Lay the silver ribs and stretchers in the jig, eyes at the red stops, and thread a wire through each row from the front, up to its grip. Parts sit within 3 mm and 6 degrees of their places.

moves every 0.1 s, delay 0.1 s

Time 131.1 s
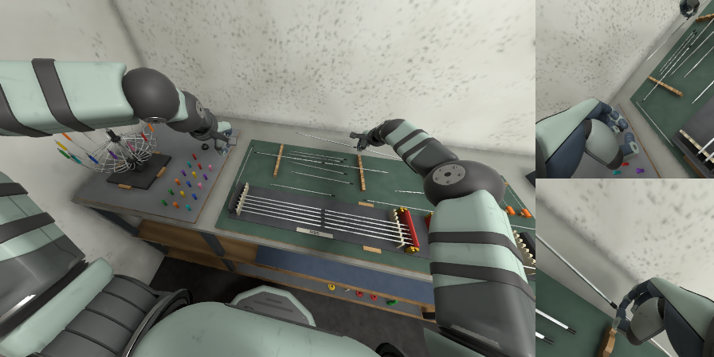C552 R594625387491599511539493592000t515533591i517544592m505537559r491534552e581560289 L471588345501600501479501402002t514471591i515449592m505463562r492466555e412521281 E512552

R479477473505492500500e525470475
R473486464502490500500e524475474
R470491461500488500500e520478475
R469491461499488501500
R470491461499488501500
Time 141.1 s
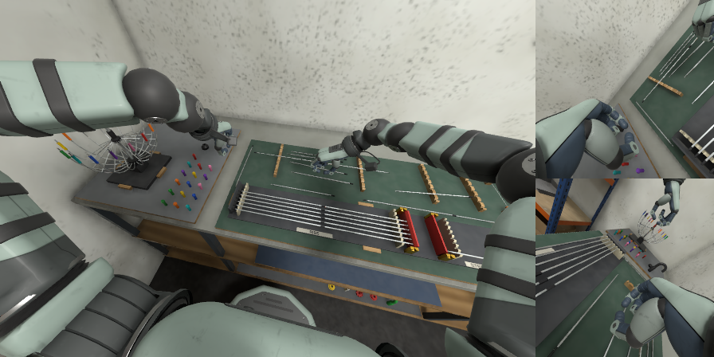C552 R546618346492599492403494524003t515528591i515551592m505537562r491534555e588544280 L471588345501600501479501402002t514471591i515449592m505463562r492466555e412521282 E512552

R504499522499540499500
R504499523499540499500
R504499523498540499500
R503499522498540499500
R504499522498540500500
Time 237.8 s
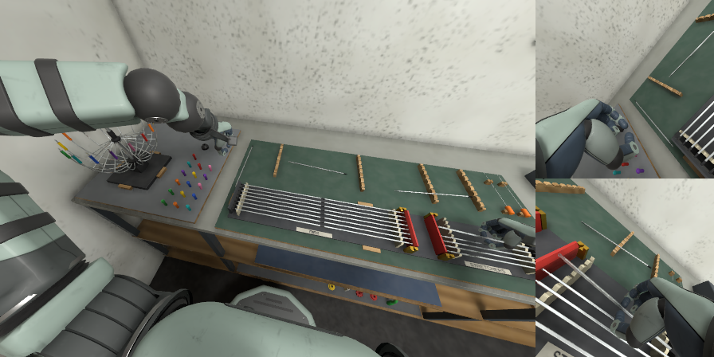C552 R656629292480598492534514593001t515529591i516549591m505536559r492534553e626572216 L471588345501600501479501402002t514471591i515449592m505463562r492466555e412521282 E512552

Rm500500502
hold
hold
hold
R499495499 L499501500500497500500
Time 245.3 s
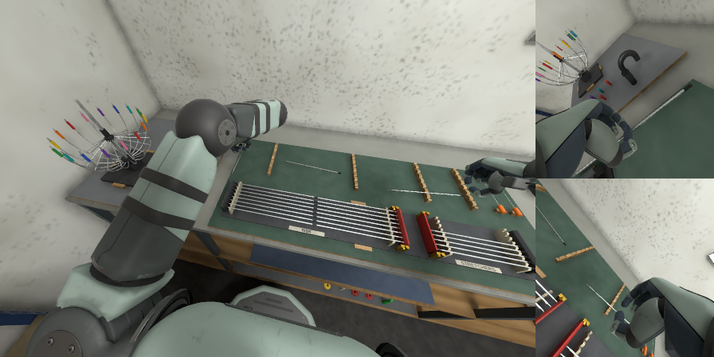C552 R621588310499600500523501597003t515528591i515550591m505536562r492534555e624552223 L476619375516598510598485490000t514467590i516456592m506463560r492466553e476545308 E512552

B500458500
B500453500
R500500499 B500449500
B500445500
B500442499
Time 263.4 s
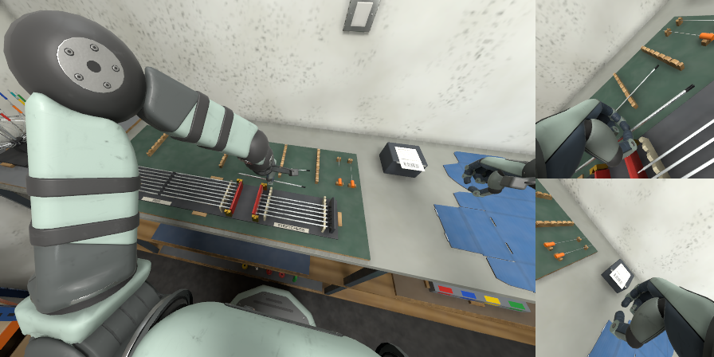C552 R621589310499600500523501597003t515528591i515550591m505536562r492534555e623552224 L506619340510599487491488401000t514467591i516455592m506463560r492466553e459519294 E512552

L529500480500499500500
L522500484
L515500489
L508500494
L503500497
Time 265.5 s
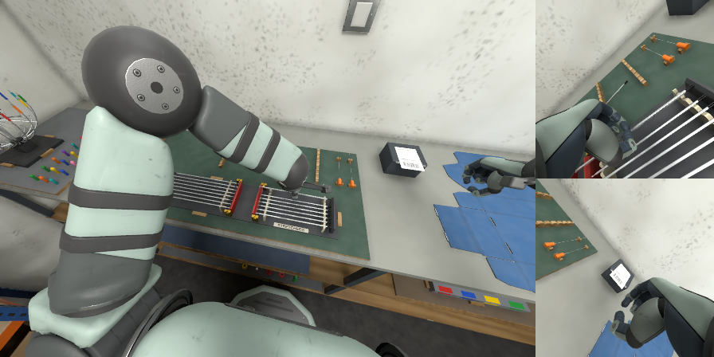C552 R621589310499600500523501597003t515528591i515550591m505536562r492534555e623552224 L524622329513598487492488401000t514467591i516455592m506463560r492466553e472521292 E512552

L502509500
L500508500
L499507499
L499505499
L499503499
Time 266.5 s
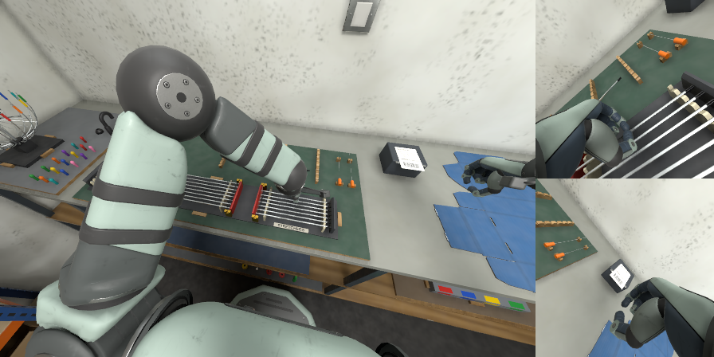C552 R621589310499600500523501597003t515528591i515550591m505536562r492534555e623552224 L525628330516598486491487401000t514467591i516455592m506463560r492466553e474525295 E512552

Lt500504500i499496500m500500501r500500501
Li499495500
Lm500500502r500500502
hold
hold
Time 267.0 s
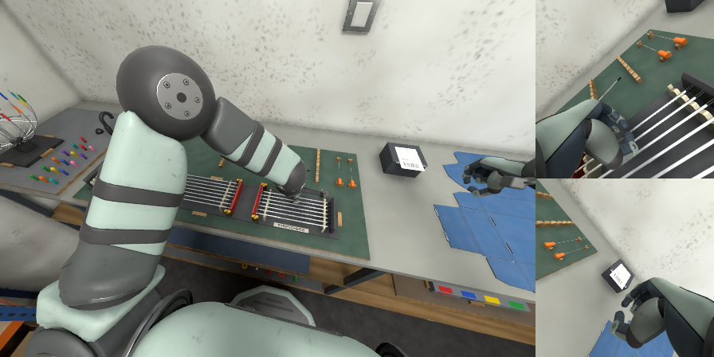C552 R621589310499600500523501597003t515528591i515550591m505536562r492534555e623552224 L525628330516598486491487401001t514471591i515450592m506463561r492466554e474525295 E512552

hold
hold
L499495500
L499488500
L498479502
L495473507501500499500
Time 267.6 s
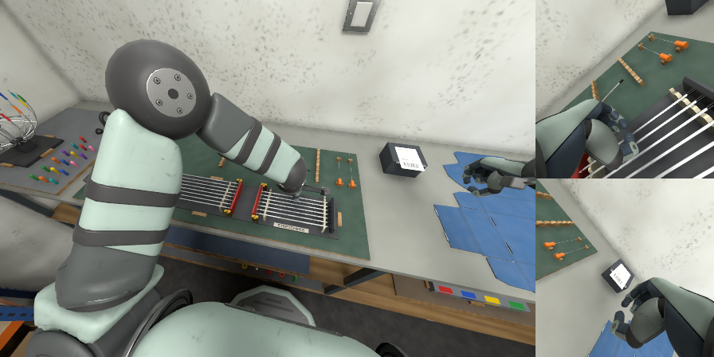C552 R621589310499600500523501597003t515528591i515550591m505536562r492534555e623552224 L525624330516598486491487401002t514471591i515449592m506463562r492466555e473524294 E512552

L490477521502500498500
L484486535503499497500
L481494543504499496500
L480498546504499496500
L480500545504499496500
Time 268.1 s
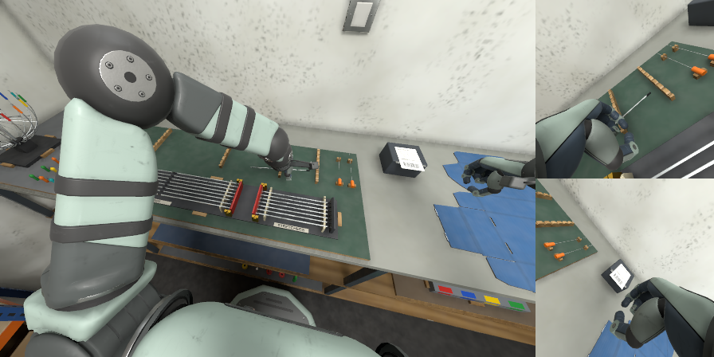C552 R621589310499600500523501597003t515528591i515550591m505536562r492534555e623552224 L518616347520597491492492401002t514471591i515449592m506463562r492466555e463521295 E512552

L481502542504499496500
L485507533503500497500
L490512523503500498500
L494513511
L498511502
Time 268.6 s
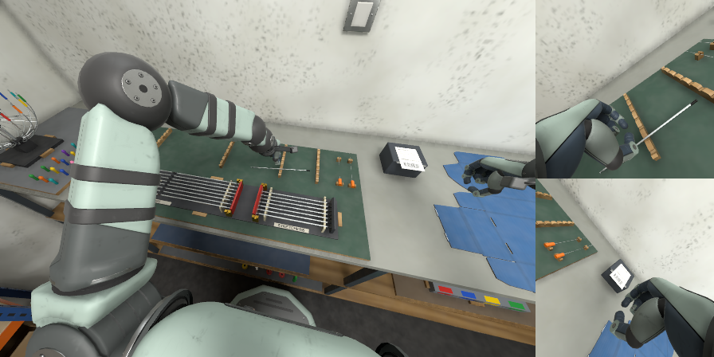C552 R621589310499600500523501597003t515528591i515550591m505536562r492534555e623552223 L511620365525597496493498400002t514471591i515449592m506463562r492466555e457529304 E512552

L499506499
hold
hold
L499502499
L498506499
L497512499
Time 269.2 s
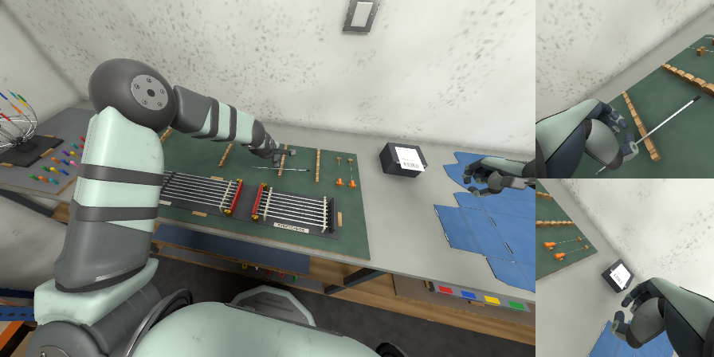C552 R621589310499600500523501597003t515528591i515550591m505536562r492534555e623552223 L510623366525597497493499400002t514471591i515449592m506463562r492466555e457531305 E512552

L496516499499499500500
L497516499
L498513499
L499509499
L499506499
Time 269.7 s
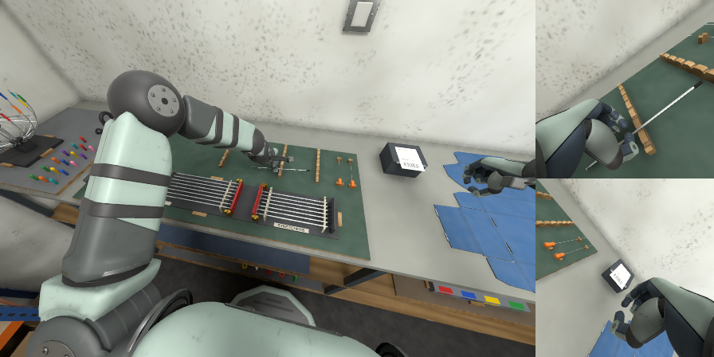C552 R621589310499600500523501597003t515528591i515550591m505536562r492534555e623552223 L509631366525597496494498400002t514471591i515449592m506463562r492466555e458535308 E512552

hold
hold
Lt500497500i500502500
Lt501494500i501506500
hold
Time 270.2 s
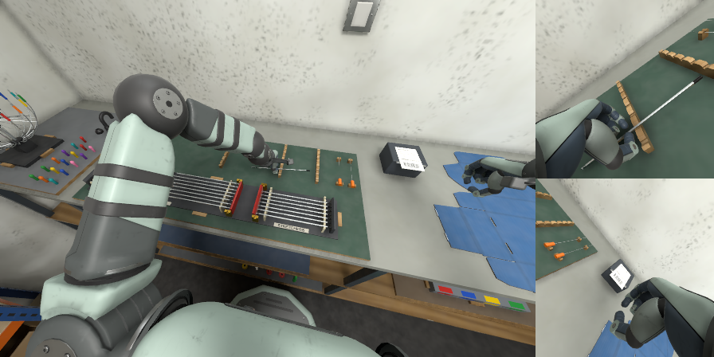C552 R621589310499600500523501597003t515528591i515550591m505536562r492534555e623552223 L509633366525597496494498400001t514470591i515450592m506463562r492466555e458537309 E512552

Li501506499
Lt500496500i501504499
Lt500500499i500502499
Lm500500499r500500499
Lm500500498r500500498
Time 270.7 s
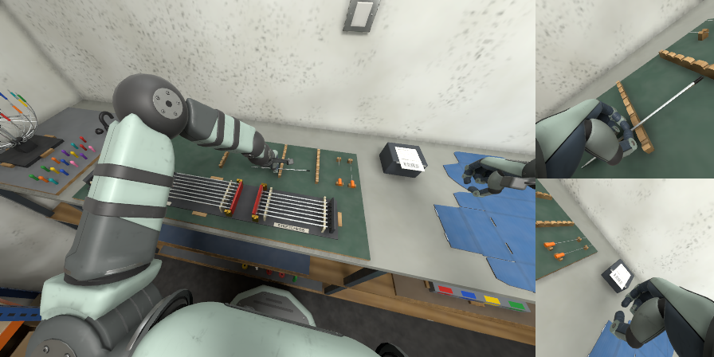C552 R621589310499600500523501597003t515528591i515550591m505536562r492534555e623552223 L509633366525597496494498400000t515466591i516455592m506463562r492466555e458536309 E512552

Lt500498499i500503499
hold
L499497499r500500499
L499493500m500500499
L499489500499500502500
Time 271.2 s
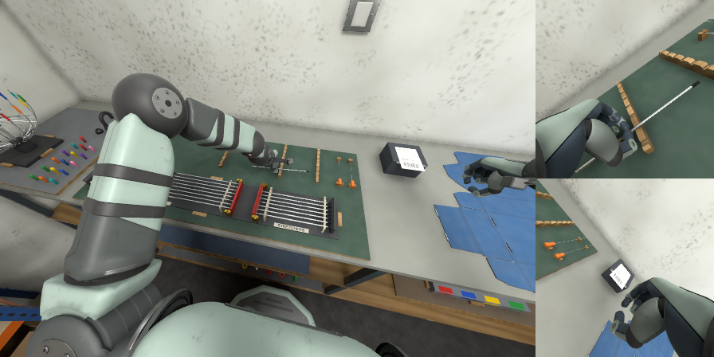C552 R621589310499600500523501597003t515528591i515550591m505536562r492534555e623552223 L509632366525597496494498400000t515467591i516456592m506463560r492466553e458536308 E512552

L500487499498500503500
L500482499497500505500
L501477498496501507500
L504476489495501508500
L508479479495501507500
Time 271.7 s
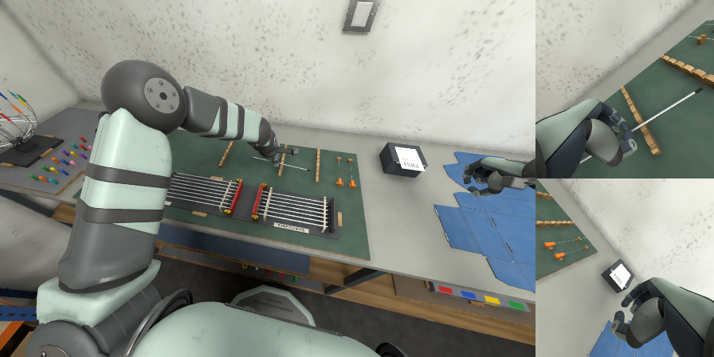C552 R621589310499600500523501597003t515528591i515550591m505536562r492534555e623552223 L509624365518598492494493400000t514467591i516456593m506463559r492466553e460531305 E512552

L511488467497501504500
L513496459
L514501458
L514502460500501500500e509493490
L512501466e508495492
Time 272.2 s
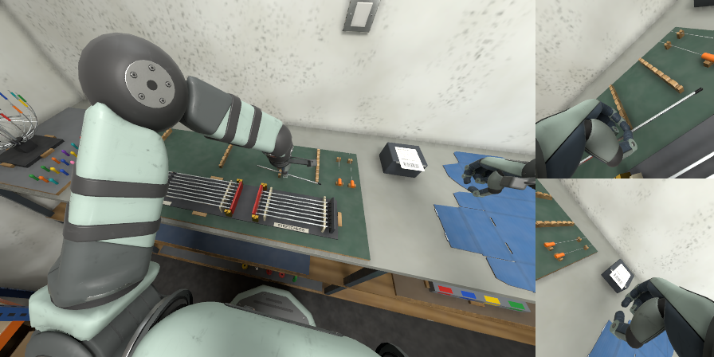C552 R621589310499600500523501597003t515528591i515550591m505536562r492534555e623552224 L516618348511599487493488401000t514467591i516456593m506463559r492466553e466523296 E512552

L509501473
L505500481
L503500489
L501500495
hold
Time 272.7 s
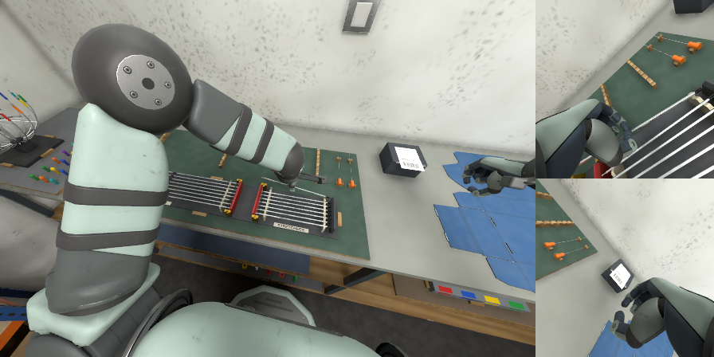C552 R621589310499600500523501597003t515528591i515550591m505536562r492534555e623552224 L521619334511599487492488401000t514467591i516456593m506463559r492466553e469521293 E512552

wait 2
L499500499500500499500
L499501499499500497500
L499503499499500495500
L499504499499500493500
L499505499498499492500
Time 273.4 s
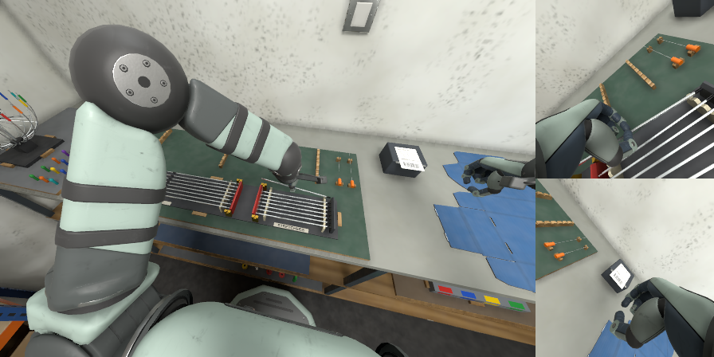C552 R621589310499600500523501597003t515528591i515550591m505536562r492534555e623552224 L522620334514598486491487401000t514467591i516456593m506463559r492466553e467521294 E512552

L500504499498499492500
L500505499499500492500
L500507498499500494500
L499508499499500496500
L499508499
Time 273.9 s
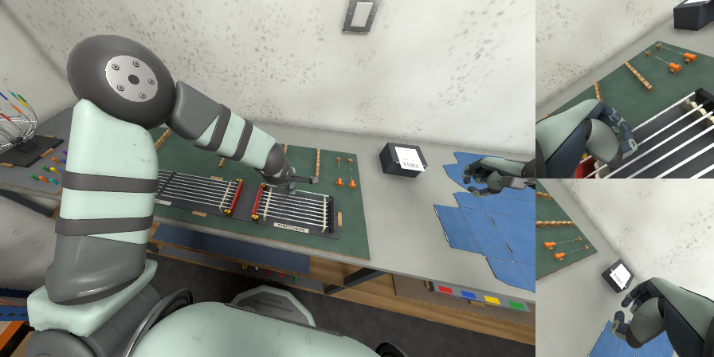C552 R621589310499600500523501597003t515528591i515550591m505536562r492534555e623552224 L523623334528594483490485402000t514467591i516456593m506463559r492466553e462524299 E512552

L499508499500500499500
L499508499
L499506499
hold
Lt501498499i501501499
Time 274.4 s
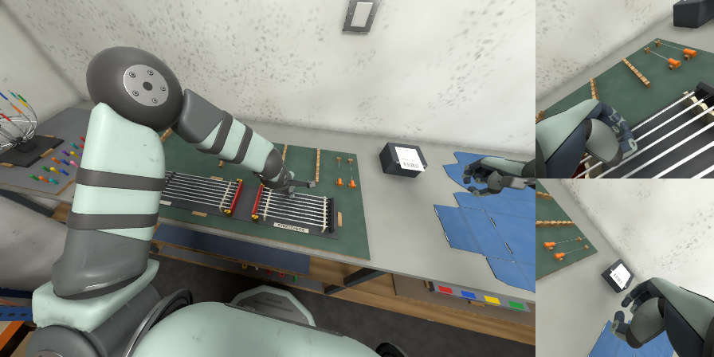C552 R621589310499600500523501597003t515528591i515550591m505536562r492534555e623552224 L522627334530594483490485402000t514467591i516456593m506463559r492466553e462527301 E512552

L499500499t500499500i500501500
Lt500501500i500499500
hold
Lt500502500i500499500
Lt500502500i500498500
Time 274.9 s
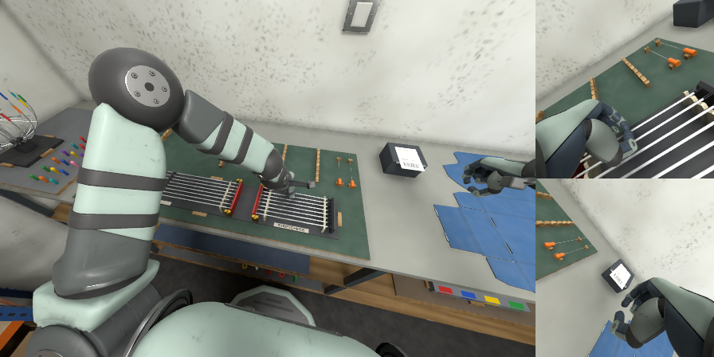C552 R621589310499600500523501597003t515528591i515550591m505536562r492534555e623552224 L522628334530594483490485402000t514468591i516455593m506463559r492466553e462527301 E512552

Lt500504500i499495500m500500501r500500501
Lm500500502r500500502
Li499496499
Lm499500502
Lr500500501
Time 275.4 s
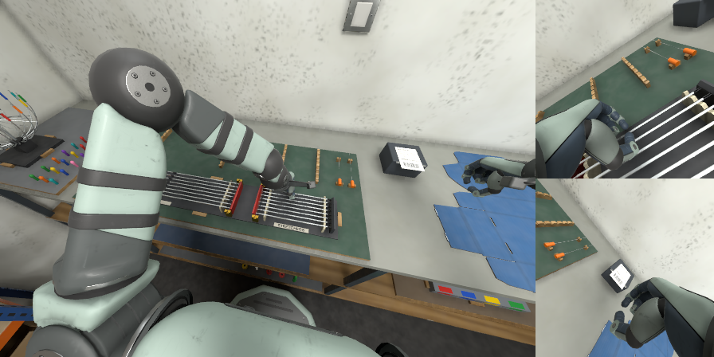C552 R621589310499600500523501597003t515528591i515550591m505536562r492534555e623552224 L522628334530594483490485402002t514471591i515450592m506463561r492466554e462527301 E512552

hold
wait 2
L499494500
L499488500
L496478500
L490471501
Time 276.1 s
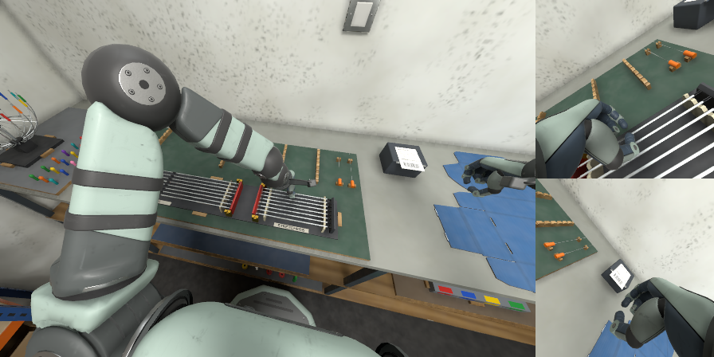C552 R621589310499600500523501597003t515528591i515550591m505536562r492534555e623552223 L523625334530594483490485402003t514472591i515449592m505463562r492466555e461526300 E512552

L476471504501501502500
L462475507502502503500
L454480509503502504500
L451483510503502504500
L450485510502502504500
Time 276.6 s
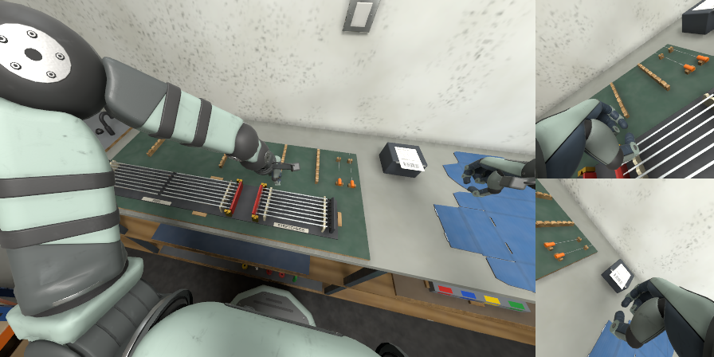C552 R621589310499600500523501597003t515528591i515550591m505536562r492534555e623552224 L508612337526595485488488401003t514472591i515449592m505463562r492466555e446517293 E512552

L450485510503502504500
L451484509503502504500e462500484
L451484509503502504500e463502483
L450485510503502504500e466502482
L451484510503502504500e470503482
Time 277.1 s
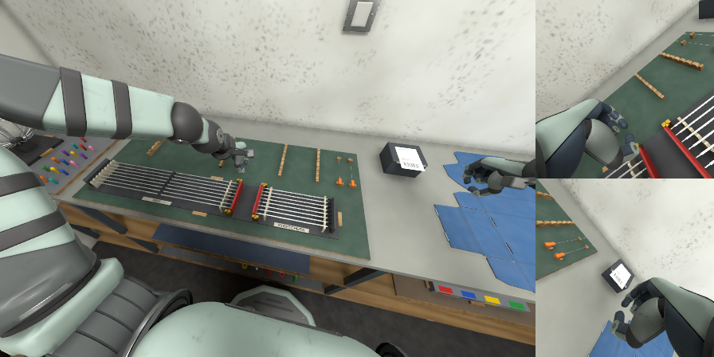C552 R621589310499600500523501597003t515528591i515550591m505536562r492534555e623552224 L483604343519598489486492401003t514472591i515449592m505463562r492466555e425515284 E512552

L451484510503502504500e472505481
L450484510503502504500e474506481
L452485509503502504500e474509484
L454485510504502505500e461527493
L454485510504502505500e453543499
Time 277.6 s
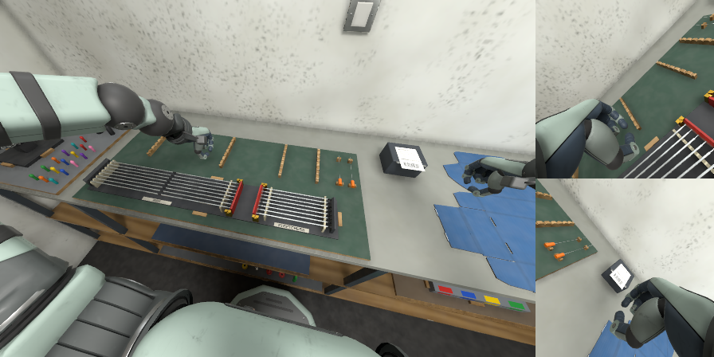C552 R621589310499600500523501597003t515528591i515550591m505536562r492534555e623552224 L453595349510599495482497402003t514472591i515449592m505463562r492466555e408519273 E512552

L453485510503502504500e460544500
L458487509502501503500e474534500
L466489506502501503500e485523500
L477492504502501503500e492513500
L487494502e496507501
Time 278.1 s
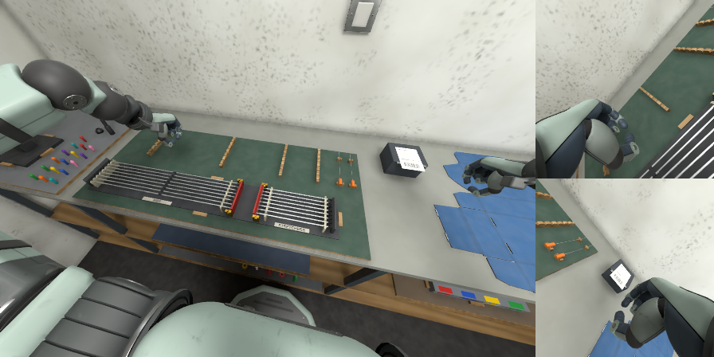C552 R621588310499600500523501597003t515528591i515550591m505536562r492534555e624552224 L430589354504600500479500402003t514472591i515449592m505463562r492466555e390539272 E512552

L494497501
hold
hold
hold
hold
hold
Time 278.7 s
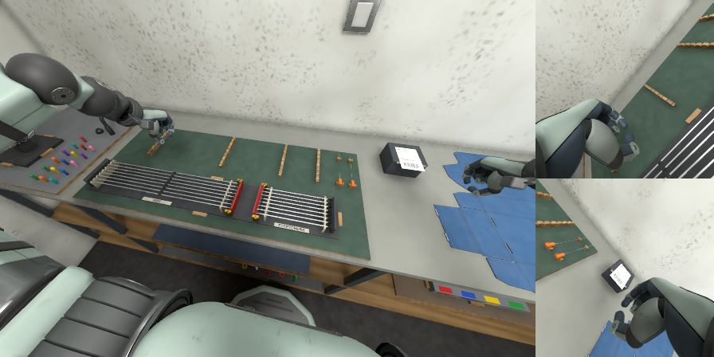C552 R621589310499600500523501597003t515528591i515550591m505536562r492534555e624552224 L426587356503600500479501402003t514472591i515449592m505463562r492466555e388541272 E512552

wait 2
R500498499 L500498498
R500493499e500494501 L500494498e500494500
R499487499e500487501 L500487499e501487501
R499481499e500481501 L500481499e501481501
R500476499e499477501 L500476499e502477500
R500474499e499476501 L500474499e502477500
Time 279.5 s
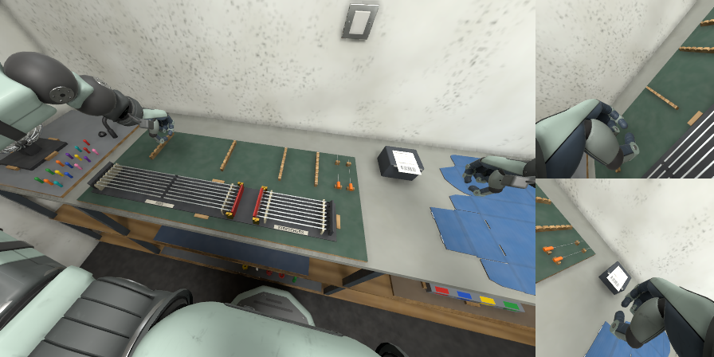C552 R621588310499600500523501597003t515528591i515550591m505536562r492534555e624553224 L426587355503600500479501402003t514472591i515449592m505463562r492466555e388541272 E512552

R500477499e499479501 L500477499e501479501
R500480499e500480501 L500480499e501480501
R500482499e500481500 L499482499e500481501
R499481499e500481501 L499482499e500481501
R499480499e500481501 L500481499e500480501
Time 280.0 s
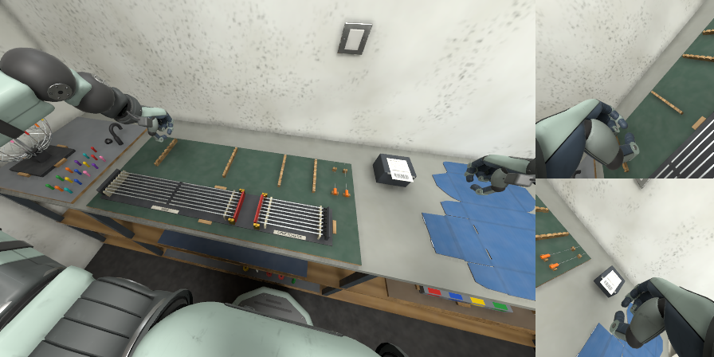C552 R621587310499600500523501597003t515528591i515550591m505536562r492534555e623552224 L426586355503600500479501402003t514472591i515449592m505463562r492466555e389541272 E512552

R500479499e500479501 L500479499e501479501
R500480499e500479500 L500479499e501479501
R500480499e500479500 L500479499e500479500
R500480498e500480501 L500480498e500479500
R500482498e501481500 L499482498e499481501
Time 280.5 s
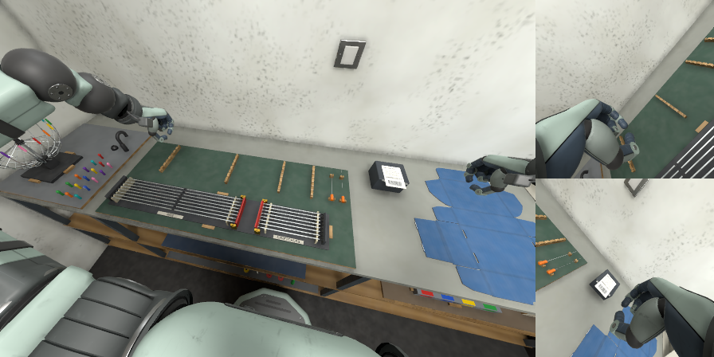C552 R621587310499600500523501597003t515528591i515550591m505536562r492534555e623553224 L426586355503600501479501402003t514472591i515449592m505463562r492466555e389541272 E512552

R499488499e501485500 L499488499e499486502
R499495499 L500495499
hold
hold
hold
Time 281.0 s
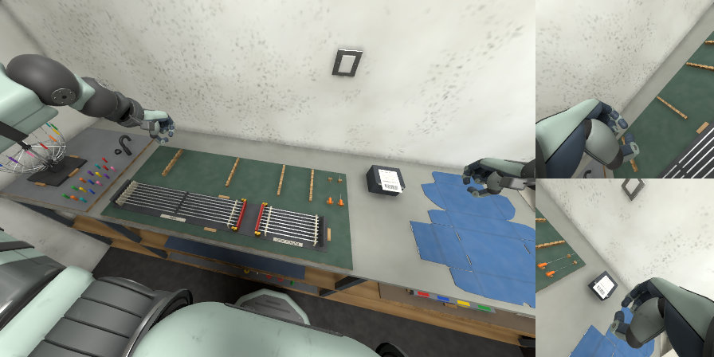C552 R621589310499600500523501597003t515528591i515550591m505536562r492534555e624553224 L426588355503600500479501402003t514472591i515449592m505463562r492466555e388541272 E512552

R500498499
hold
Rt500498503i499503504m500500504
Rt499487511i499516512m499504519
Rt499473514i501529514m499523537
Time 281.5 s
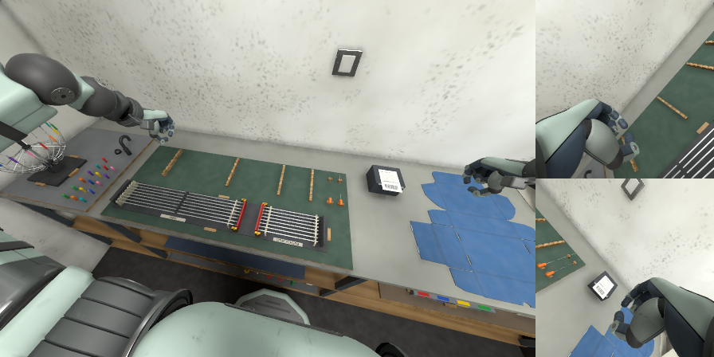C552 R621589310499600500523501597005t515527592i515552594m505536564r492534555e624552224 L426587355503600501479501402003t514472591i515449592m505463562r492466555e388541272 E512552

Rt498466510i503531509m500545539
Rt499474503i503522501m501546525
Rt499485498i504511498m501532509
Ri503505499m501517500
hold
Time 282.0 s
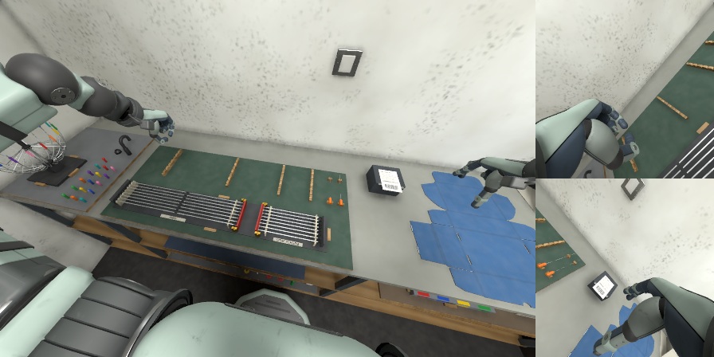C552 R621589310499600500523501597080t513491604i518585606m505583606r492534555e624552224 L426587355503600500479501402003t514472591i515449592m505463562r492466555e388541272 E512552

hold
R497502500500498500500t500503501i500498501m500501500 L500502497501503500500
R494505502501495500500t500509501i500494501m500496500 L500506494501505500500e494511500
R490510504502491500500t500512501i500490501m500492500 L500513490500509500500e490521500
R486515506502487500500t500513500i500489500m500490499 L501519486500514500500e487531500
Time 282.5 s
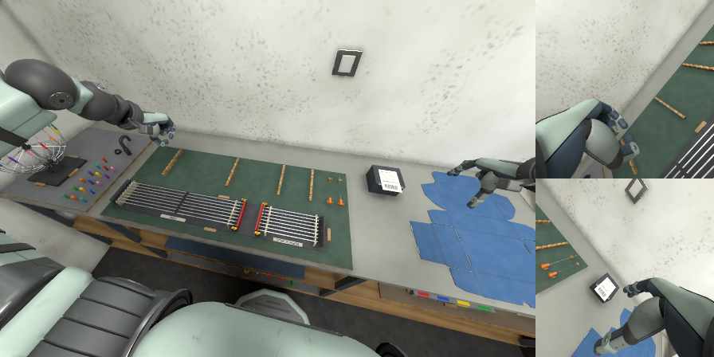C552 R619590311499600500518500598078t513495604i520584605m505587606r492534555e624553224 L426589354502600501474502404003t514472591i515449592m505463562r492466555e387543272 E512552

R481520510503483500500t499512500i500490500m500489500 L502526481500519500500e485541499
R476525513504478500500t499511500i500490500m500489500 L503532476500523500500e486548497
R472531515505474500500t500512500i500489500m500488500 L503538472500527500500e489549494
R470534516505472501500t500512500i500489500m500488500 L502541471500529500500
R470535517505471502500t500512500i500489500m500488500 L502542470500530500500
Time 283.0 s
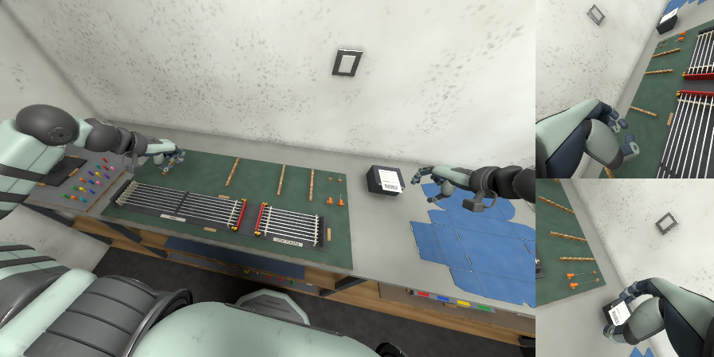C552 R607605319498600506478493597044t513513604i520568605m505570605r492534555e625558225 L427607342502600500437502423003t514472591i515449592m505463562r492466555e379567269 E512552

R470535517505471503500t500509500i500489500m500489500 L503541470500529500500e496524488
R471535517505471503500t500502500i500495500m500495500 L502539472500527501500
R471536517505470504500t500502500i500495500m500495500 L502535474500525501500
R471536518504470504500i500498500m500499500 L502529479500521500500
R471536519504471504500r500500499 L501522484500516500500
